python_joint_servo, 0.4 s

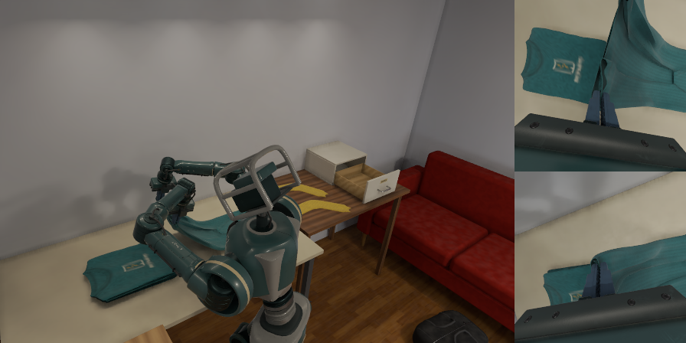R joints 101 27 -95 58 -94 79 64, 667 -220 1030, 34 -3 -94, -50 -85 -15, 3. L joints 107 -4 -96 78 -92 81 51, 489 -112 1030, 35 -4 -94, -50 -86 -15, 4. Torso joints 374. Base. Camera -357 874 1944, 38 -80 -46, -89 -45 5
right.servo_j([1.755, 0.470, -1.662, 1.017, -1.637, 1.372, 1.113])
right.gripper.move(0.003)
left.servo_j([1.867, -0.067, -1.681, 1.354, -1.598, 1.414, 0.883])
left.gripper.move(0.004)
torso.move(0.374)
base.move(0.000, 0.000, 0.000)

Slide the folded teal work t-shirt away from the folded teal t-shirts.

right.servo_j([1.804, 0.437, -1.624, 0.992, -1.638, 1.358, 1.143])
right.gripper.move(0.000)
left.servo_j([1.948, -0.028, -1.663, 1.370, -1.600, 1.470, 0.834])
left.gripper.move(0.007)
